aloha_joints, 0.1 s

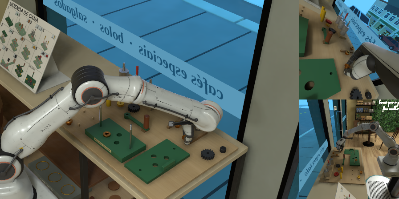R joints 29 43 74 31 77 -127, 722 -167 38, 10 13 -99, 61 77 17, 4, tips 21 47 177, 23 84 179, 9 62 105, -14 57 94, -30 55 84. Torso joints 506. Base. Camera -379 -1063 1176, 58 58 -57, 73 -68 5
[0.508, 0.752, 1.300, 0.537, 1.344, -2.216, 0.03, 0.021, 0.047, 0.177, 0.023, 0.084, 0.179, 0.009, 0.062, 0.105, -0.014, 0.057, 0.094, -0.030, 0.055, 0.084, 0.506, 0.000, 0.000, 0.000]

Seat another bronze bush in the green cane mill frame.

[0.509, 0.754, 1.303, 0.544, 1.342, -2.222, 0.00, 0.022, 0.056, 0.174, 0.024, 0.073, 0.175, 0.009, 0.061, 0.102, -0.014, 0.057, 0.091, -0.030, 0.055, 0.082, 0.506, 0.000, 0.000, 0.000]
